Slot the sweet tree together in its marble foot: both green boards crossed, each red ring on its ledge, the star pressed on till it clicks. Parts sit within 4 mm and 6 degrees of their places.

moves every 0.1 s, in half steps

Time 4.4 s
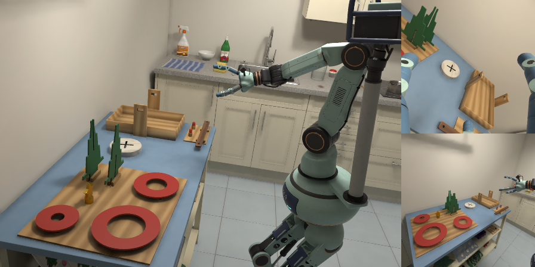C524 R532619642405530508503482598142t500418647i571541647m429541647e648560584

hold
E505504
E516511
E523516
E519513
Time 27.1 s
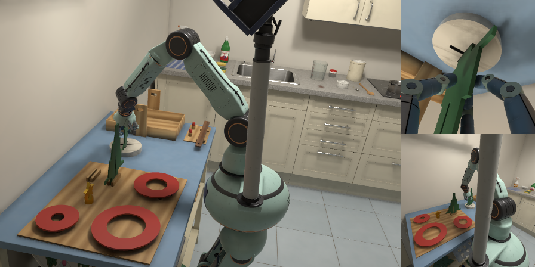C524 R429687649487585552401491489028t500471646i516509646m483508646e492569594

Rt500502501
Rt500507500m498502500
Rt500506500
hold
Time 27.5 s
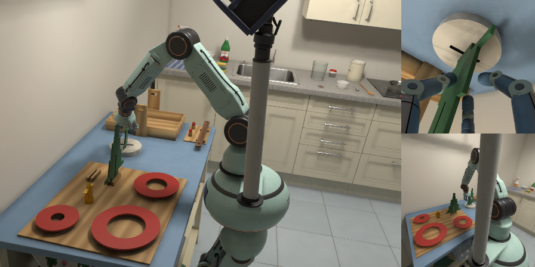C524 R429687649487585552401491489035t500473646i522512646m479512646e492569594

hold
R503482489
R506462476
R509440463
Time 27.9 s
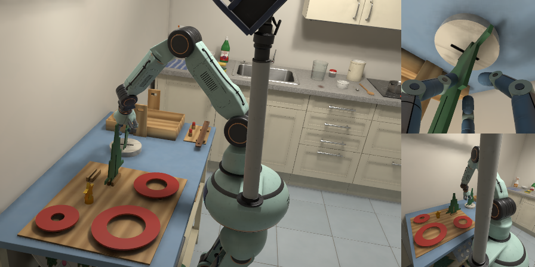C524 R429682647486585552401491489034t500475646i522512646m479512646e494566592

R513426453t500496500i503502500m497502500
R513422445490502501500
R514430443480504501500
R512452450471504501500
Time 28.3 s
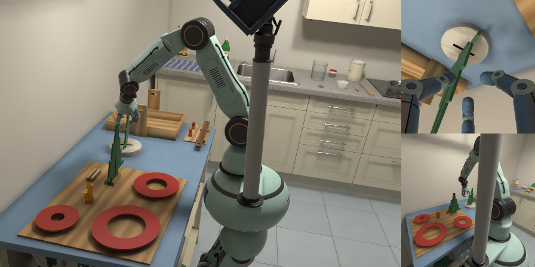C524 R433666635486588546401489491040t500472647i525514646m476514646e505556585

R508478459466506503500
R504492468464508503500
R505494470461506502500
R505496470461506502500
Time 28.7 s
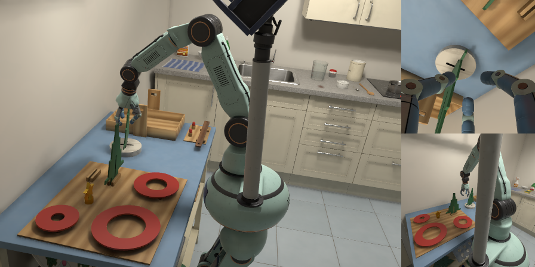C524 R434663627486596526401486498041t500471647i525514646m476514646e510553586

R505496470461508502500
R505496470461506502500
R503496470461506502500
R505498470461508500500
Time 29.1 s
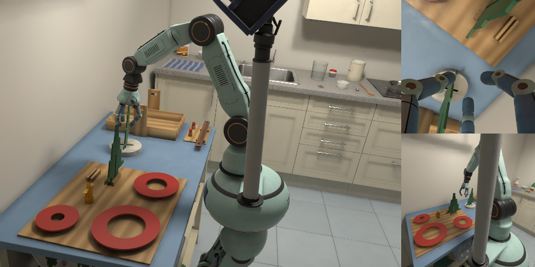C524 R435662619486599495401486508041t500471647i525514646m476514646e511554589

R505498470463508499500
R505496470463506499500
R505498470463506499500
R504506468464506497500
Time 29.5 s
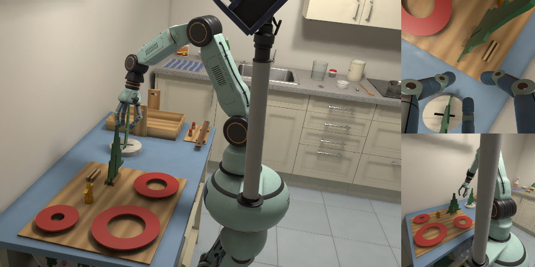C524 R437661611486594469402491516041t500471647i525514646m476514646e509556593

R502514467468506498500
R497528470479504499500
R494534477
R497524486
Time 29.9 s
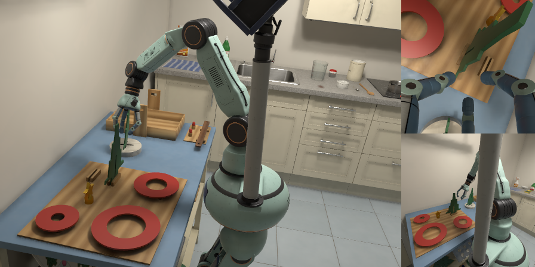C524 R436666604486588455402495520041t500471647i525514646m476514646e505559596

R501508496
hold
hold
R497514495
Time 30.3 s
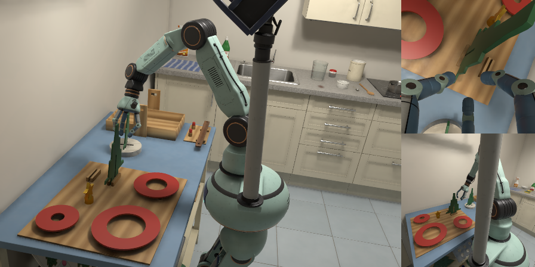C524 R436667604486588455402495520041t500471647i525514646m476514646e505559596

R495530487
R493546479
R491554473
R491556471
